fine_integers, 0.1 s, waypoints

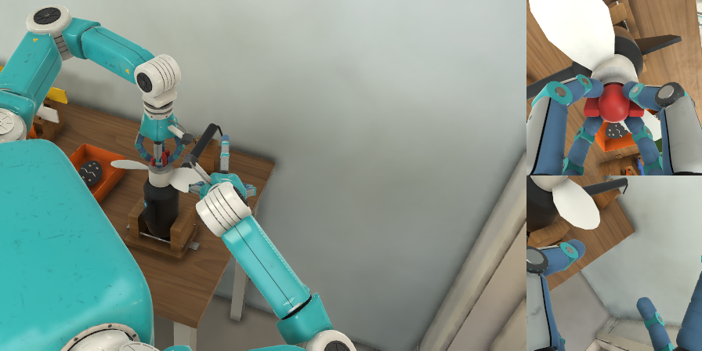R 394 49 1106, 46 69 -56, 83 -55 0, 70, tips 0 -42 123, 96 0 108, 0 41 123, -92 0 112. L 356 246 1049, 0 1 -100, -54 -84 -1, 31, tips 0 19 124, 22 0 124, 0 -25 123, -22 0 123. Base. Camera -68 -611 1877, 48 56 -67, 81 -57 10
39360,4883,110563,-21485,-11546,-11483,6965,0,-4169,12268,9624,0,10836,0,4135,12273,-9211,0,11212,35611,24612,104883,-30050,8776,17,3082,0,1950,12371,2233,0,12356,0,-2472,12346,-2238,0,12349,0,0,0

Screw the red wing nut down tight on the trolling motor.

39410,4901,110590,-21484,-11544,-11484,6936,0,-4109,12268,9720,0,10791,0,4182,12257,-9603,0,10820,35614,24578,104893,-30049,8766,21,2279,0,1838,12346,1740,0,12323,0,-1706,12302,-1638,0,12349,-64,-2,4
